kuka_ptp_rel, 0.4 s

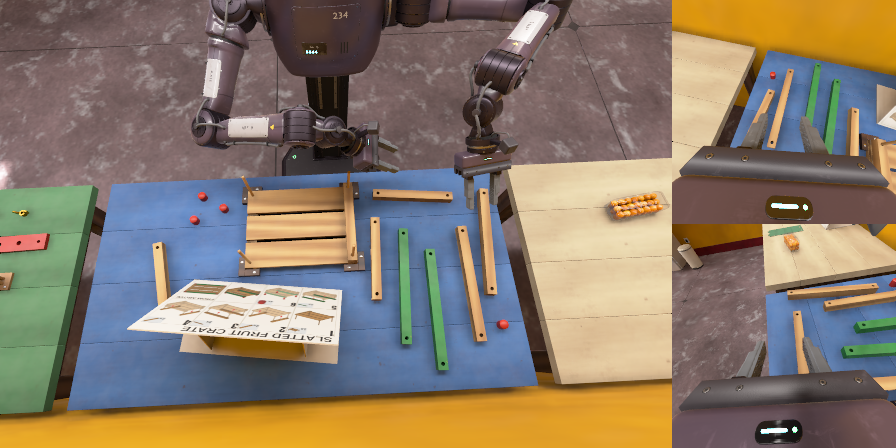R joints 55 20 -56 109 -63 -13 -109, 409 162 168, 4 81 -58, 100 -7 -3, 52. L joints 115 75 -102 117 -66 -25 -45, 575 341 235, 72 11 -68, 14 -99 -1, 46. Torso joints 704. Base. Camera 887 -13 975, -35 1 -94, 6 100 -1

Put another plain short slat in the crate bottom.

R: PTP_REL {A1 7.46, A2 -15.96, A3 -9.38, A4 -21.11, A5 -0.32, A6 -4.87, A7 -2.20}
L: PTP_REL {A1 -0.04, A2 9.70, A3 3.27, A4 -4.58, A5 3.57, A6 -0.37, A7 -11.18}
